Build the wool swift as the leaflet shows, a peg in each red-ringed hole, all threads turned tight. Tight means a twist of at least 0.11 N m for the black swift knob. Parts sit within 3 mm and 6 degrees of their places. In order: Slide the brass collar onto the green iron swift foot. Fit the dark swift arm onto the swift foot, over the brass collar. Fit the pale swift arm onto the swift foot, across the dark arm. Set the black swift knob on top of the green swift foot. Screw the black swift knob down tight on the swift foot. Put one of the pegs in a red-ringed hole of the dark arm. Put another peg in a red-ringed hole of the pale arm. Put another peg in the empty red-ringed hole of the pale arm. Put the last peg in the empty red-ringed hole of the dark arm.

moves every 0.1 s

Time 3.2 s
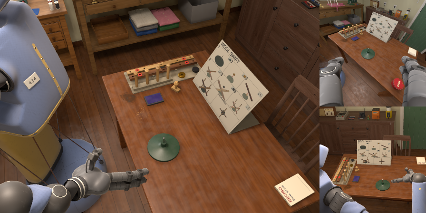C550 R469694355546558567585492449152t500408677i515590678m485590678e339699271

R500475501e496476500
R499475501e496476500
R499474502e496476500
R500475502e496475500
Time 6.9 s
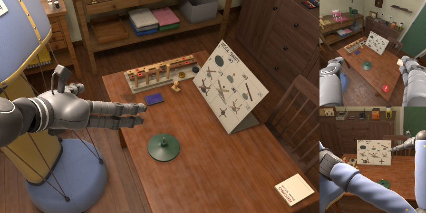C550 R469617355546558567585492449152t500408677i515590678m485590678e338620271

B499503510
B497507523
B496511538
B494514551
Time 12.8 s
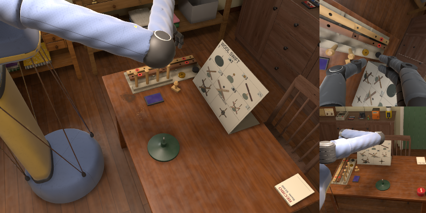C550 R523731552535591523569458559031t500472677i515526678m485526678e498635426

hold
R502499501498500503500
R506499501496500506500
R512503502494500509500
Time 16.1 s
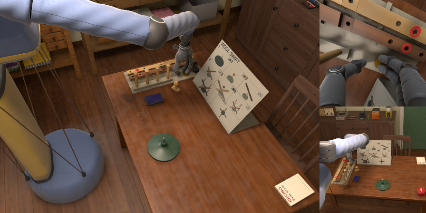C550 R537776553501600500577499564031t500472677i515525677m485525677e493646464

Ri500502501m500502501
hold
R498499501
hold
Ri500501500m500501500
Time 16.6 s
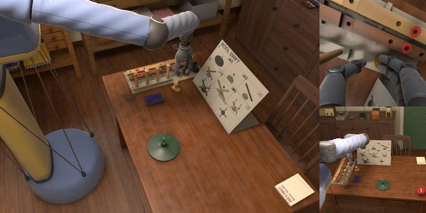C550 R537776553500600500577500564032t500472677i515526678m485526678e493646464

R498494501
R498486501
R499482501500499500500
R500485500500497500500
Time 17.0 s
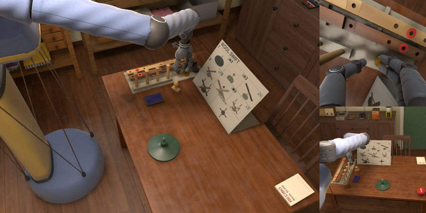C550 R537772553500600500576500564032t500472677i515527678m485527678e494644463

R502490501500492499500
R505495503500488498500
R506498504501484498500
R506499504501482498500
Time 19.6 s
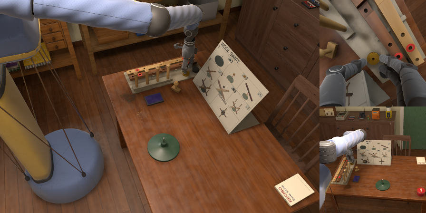C550 R543771556499600500534501594032t500472677i515527678m485527678e495638472

R499505500
R498505500
R499505499
R499504499
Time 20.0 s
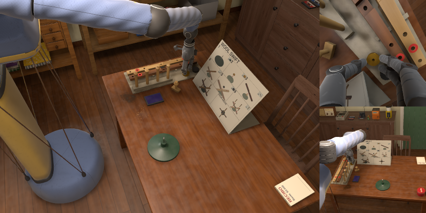C550 R543774556500600500534500594032t500472677i515527678m485527678e494639472

R499504500
R498504501
R498505501
R499504501501500499500
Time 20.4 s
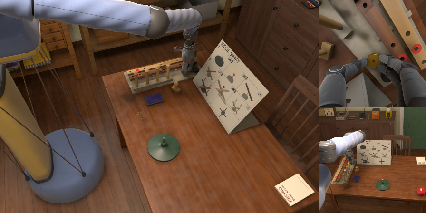C550 R543776555500600500534500594032t500472677i515527678m485527678e494641473

R499504500
R499503500
R499502500
R499497500i500499500m500499500
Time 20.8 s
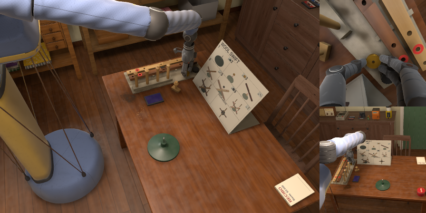C550 R544778556501600501534499594033t500471677i515528678m485527678e493642473

Rt500501500
Ri500498500
R498499500i500499500
hold
hold
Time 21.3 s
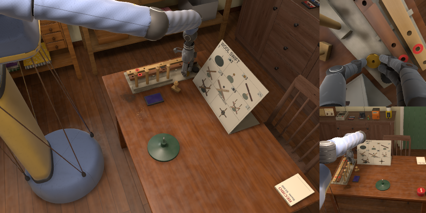C550 R544777556501600500534499594032t500472677i515527678m485526678e494642472

Rm500495500
hold
Rm500499500
R499498500t500506498i500496499m500497499
hold
Ri500496499
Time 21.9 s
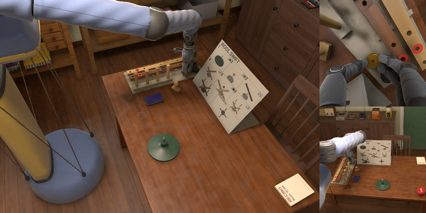C550 R544777555501600500534499594026t500475675i515525678m485523678e494641472

R498498501i500497499m500497499
hold
Rt500502500i500497499
R499499500t500503500m500498500
Ri500497500m500497500
Rt500503499m500497499
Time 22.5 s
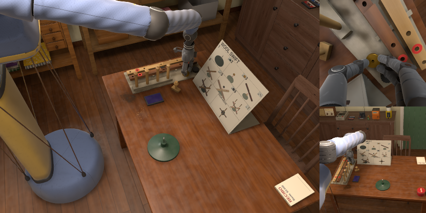C550 R544777556501600500534499594020t500479675i515522677m485521678e494641472

Rt500503499i500496499m500496498
Rt500503499i500496499
Rt500504499m500496499
Rt500505499i500495499m500495499
Rt500505498i500495498
Rt500506498i500494498m500494498
Rt500507498
Rt500508497i500493497m500493497
hold
R498494499i500492497m500492497
R498485497500500499500t500509497
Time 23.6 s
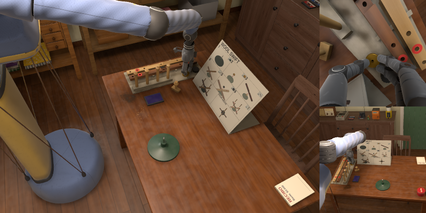C550 R543777555501600500534500594018t500480675i515521677m485520677e494641472

R496476490502500497500
R493473479504500493500t500504499i500496499m500496499
R490474469505501491500t500507497i500494498m500494498e512482436
R487477462506501489500t500508497i500493498m500493498e509481432
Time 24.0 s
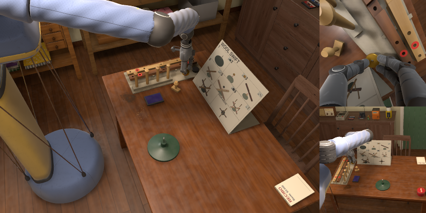C550 R541767547510599505534492594018t500479675i515521677m485520677e499635452

R486479459507501488500t500509496e504484428
R483483454507501488500
R483483452506501487500
R483484448505501487500
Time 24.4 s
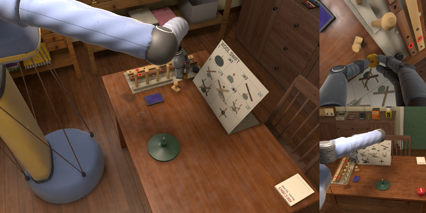C550 R536760531526596513533479592018t500479675i515521677m485520677e499629420

R483486448504501488500e485494434
R483487447502502490500e484492440
R483488448501502491500e482493445
R483489448500502493500e480493446
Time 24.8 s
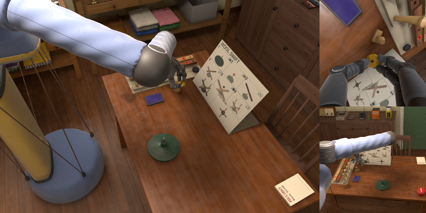C550 R529754506543589516531468590018t500479675i515521677m485520677e492626394

R483490448499502495500e480491453
R484490448497502498500
R484491448496502500500
R484492448495502503500e481488463
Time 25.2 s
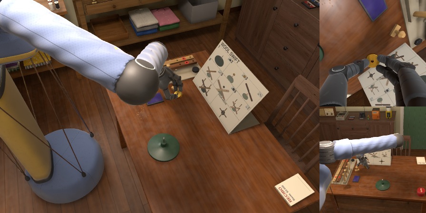C550 R523750484547587513532470590018t500479675i515521677m485520677e484622374

R484492448495502506500e482484466
R486492448495503508500e482484469
R486493447495503510500e481484469
R486494447495502513500e481484471
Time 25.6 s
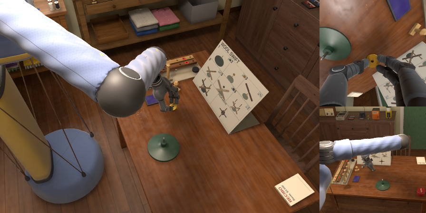C550 R517748461539592505538479590018t500479675i515521677m485520677e476615360

R485495447495502516500e482484473
R486497447496502517500e482486476
R486499448497502518500e482488477
R488502453498501517500e484494482
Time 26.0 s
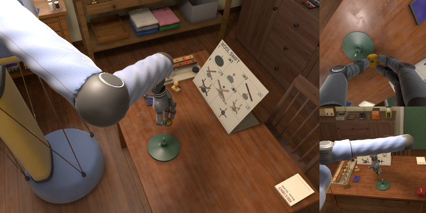C550 R510748438517599500543493590018t500479675i515521677m485520677e467609349

R490504462500501514500e488496488
R493506475500501510500
R497505486500501506500
R498504495
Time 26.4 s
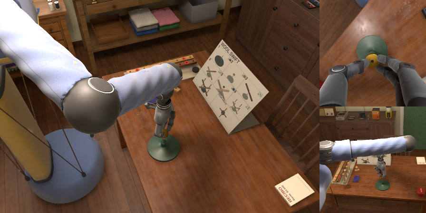C550 R507750427502600500544499590018t500479675i515521677m485520677e464608345

R498502499
R498500501
hold
hold
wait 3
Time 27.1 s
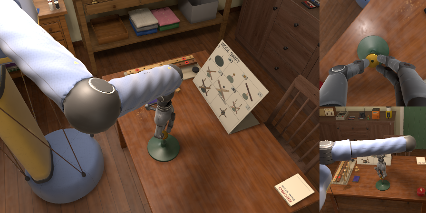C550 R507752426501600500544499590018t500479675i515521677m485520677e464608345

R499500501
R500503501
R500504501500500501500
R500504502
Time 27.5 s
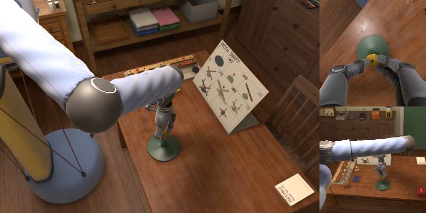C550 R507753426500600500544500590018t500479675i515521677m485520677e465609346

R500504501
R499504501
R499504501
R499504501
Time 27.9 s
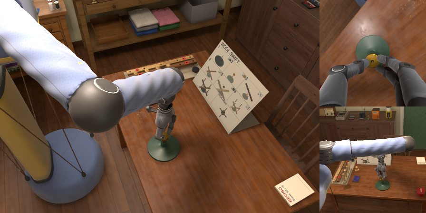C550 R508756427500600500544500590018t500479675i515521677m485520677e465610347

R499503501
R499503501
R499504501
R499504500
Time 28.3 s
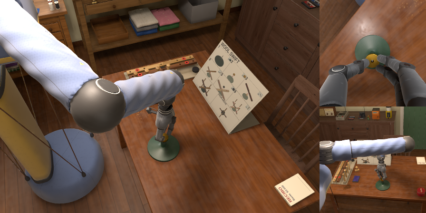C550 R508759427500600500544500590018t500479675i515521677m485520677e466612348

R499504500
R499504501
R498504501
R498503501
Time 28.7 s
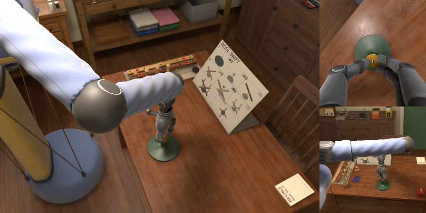C550 R508761427500600500544500590018t500479675i515521677m485520677e466613349

R499503500
R499504500
R499504500
R499504501
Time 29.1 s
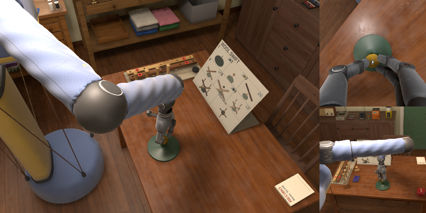C550 R508763426500600500544500590018t500479675i515521677m485520677e467614349

R499504501
R498504501
R498504500
R499503500
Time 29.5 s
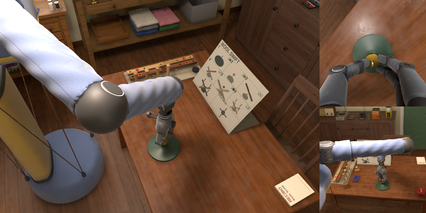C550 R508766426500600500544500590018t500479675i515521677m485520677e467615350

R499501501
hold
R498500501
hold
R499498500
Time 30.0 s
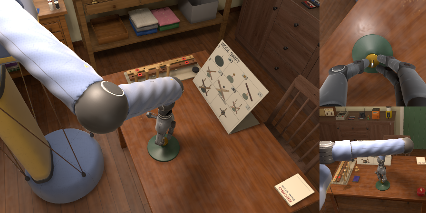C550 R508766427500600500544500590018t500479675i515521677m485520677e467616350

hold
hold
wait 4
Rt500505498i500496498m500496498
Rt500496500i500504500m500504500
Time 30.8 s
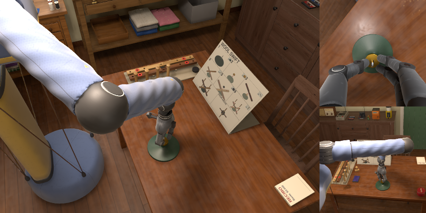C550 R508766427500600500544500590019t500479675i515521677m485520677e467616350

Rt500489502i500510501m500510501
Rt500487502i500511501m500512501
Ri500508501m500509501
Rt500496500m500504500
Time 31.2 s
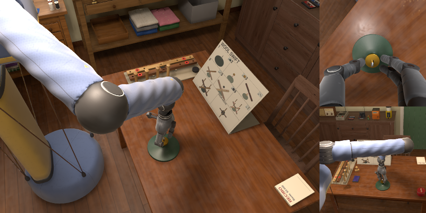C550 R508766427500600500544500590042t500467677i515531678m485531678e467616350

Rt500499500i500501500m500501500
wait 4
R498489501t500498500i500502500m500502500
R498477501
R499463504499500499500
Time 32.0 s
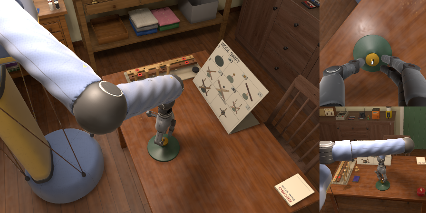C550 R508762427500600500544500590044t500466676i515533678m485533678e466614348

R499455508499499498500
R500450519499497494500e499481496
R500451528498496491500
R500456538498494488500
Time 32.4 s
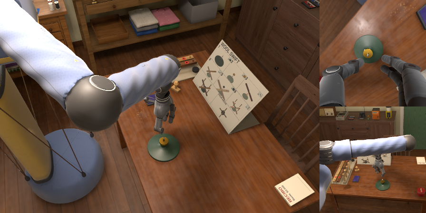C550 R508743433509600499541497591046t500465676i515533678m485533678e465606347

R499463544498493486500
R500469550499493485500
R500474554500492485500e523497526
R500480555500492486500
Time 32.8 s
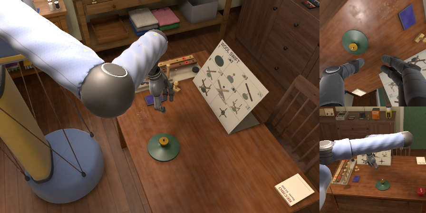C550 R509730453529596500530491595046t500465676i515533678m485533678e473605355

R500483556500492487500
R500487557501491489500
R500490557501491491500e524507538
R500492558501491492500e524506542
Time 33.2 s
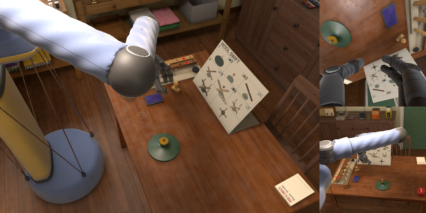C550 R510724476544590505516487598046t500465676i515533678m485533678e485607372

R501494559501491494500e522506544
R501498558500491496500e521506544
R501500558500491497500e519505545
R501501558500492499500
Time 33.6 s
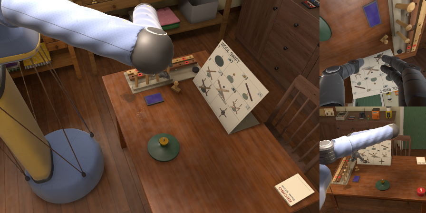C550 R511723501548587511502486599046t500465676i515533678m485533678e495608394

R502503558499492500500
R501506557498491501500e512508548
R501508557497491502500e512505549
R501510557497491503500
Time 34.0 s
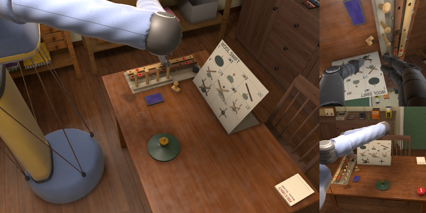C550 R513726525545588514491489599046t500465676i515533678m485533678e501611416

R502512557496492503500
R502516554496492503500e504511551
R501519554496492504500e502511551
R501522553496492504500e499515551
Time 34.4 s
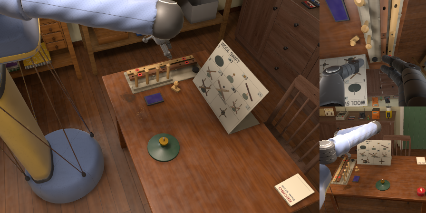C550 R514734549539591513479495598046t500465676i515533678m485533678e503615440

R501525550496492503500e497516549
R501530547497492502500
R501534544497493502500
R501540538498494501500
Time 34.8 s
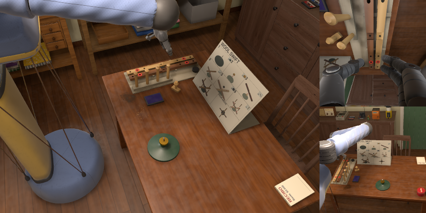C550 R515747569533594512469499595046t500465676i515533678m485533678e501623461

R500544531499495501500e488528534
R500542520499496500500e489525524
R499535511e491521515
R499524504
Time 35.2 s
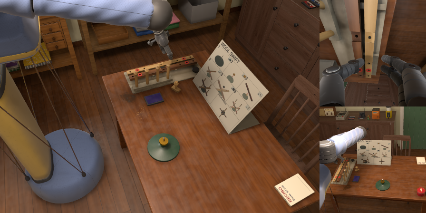C550 R515764579532594511463501593046t500465676i515533678m485533678e496633473

R499514500
R499506500
R498503500
hold
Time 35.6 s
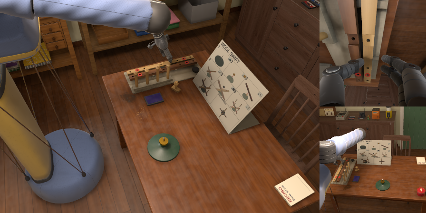C550 R515769579532594512464501593046t500465676i515533678m485533678e495636474

hold
hold
R499501500
R499503500
R499504499
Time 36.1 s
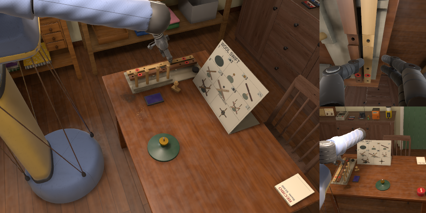C550 R515769579532594512464501593046t500465676i515533678m485533678e495636474

R500504499
R500504499501500500500
R500504499
R499504499
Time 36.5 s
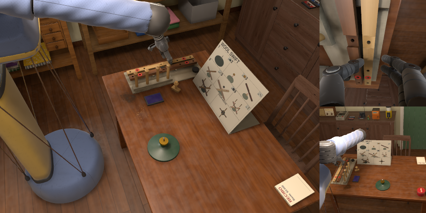C550 R516772578532594513464500593046t500465676i515533678m485533678e495638473

R499505500
R499505500
R499505501
R499499500
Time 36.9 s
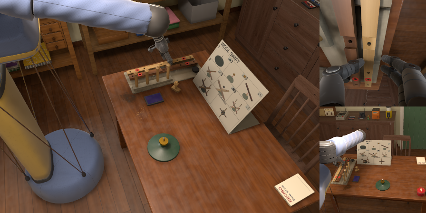C550 R516774578532594513464500593046t500465676i515533678m485533678e494639473

hold
R499496500
hold
hold
hold
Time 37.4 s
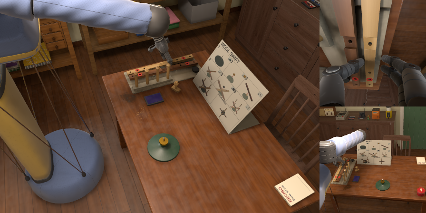C550 R516774578532594513464500593046t500465676i515533678m485533678e494639472

R496499508
R494499515
R492499517
R493498515
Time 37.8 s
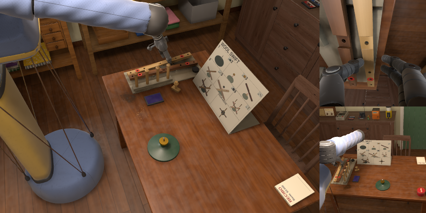C550 R514774583532594513463500593046t500465676i515533678m485533678e493640477

R496495509
R499493500t500501500
R507492480e507492482
R513492462e511490466
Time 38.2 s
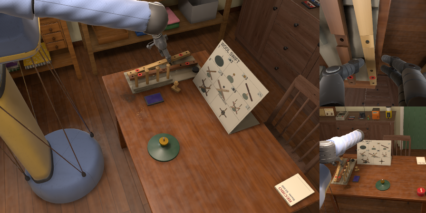C550 R514772582532594513464500593045t500465676i515533678m485533678e494638475

R517494455e511491460
R515496459e508494465
R510498472e505496476
R504499486
